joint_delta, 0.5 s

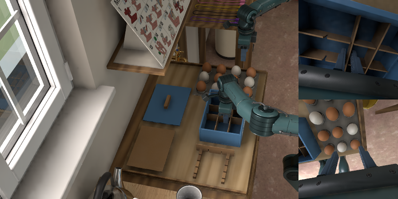R joints 121 74 -114 116 -80 91 -129, 384 -341 170, 0 0 -100, -18 -98 0, 53. L joints 95 -5 -111 70 -77 72 -119, 464 -82 43, -1 0 -100, -19 -98 0, 14. Torso joints 397. Base. Camera 513 1111 1428, 15 -68 -72, -99 -10 -11

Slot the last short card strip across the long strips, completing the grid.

L525507518511514522501500
